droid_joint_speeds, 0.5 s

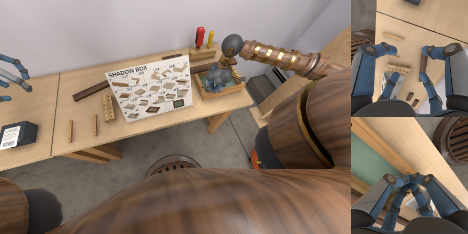R joints 78 78 -101 129 74 -89 -39, 501 -361 100, 0 0 -100, -2 100 0, 0, tips 0 -9 178, 9 -1 178, 1 7 177, -9 1 178. L joints 80 98 -85 104 99 -92 -92, 595 530 304, 0 0 -100, 46 89 0, 88, tips 0 54 179, 53 0 179, 0 -54 179, -54 0 179. Torso joints 321. Base. Camera 93 -15 743, 41 -11 -91, -26 -97 0

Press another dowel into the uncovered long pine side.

[0.00, -0.04, -0.06, -0.03, -0.06, 0.03, -0.02, 1.00, 0.000, -0.022, 0.014, 0.033, 0.000, 0.022, 0.000, 0.032, 0.023, -0.032, -0.001, 0.024, -0.01, 0.00, 0.00, -0.01, 0.00, 0.00, 0.00, 0.55, 0.000, 0.000, 0.000, 0.000, 0.000, 0.000, 0.000, 0.000, 0.000, 0.000, 0.000, 0.000, -0.001, 0.000, 0.000, 0.000]
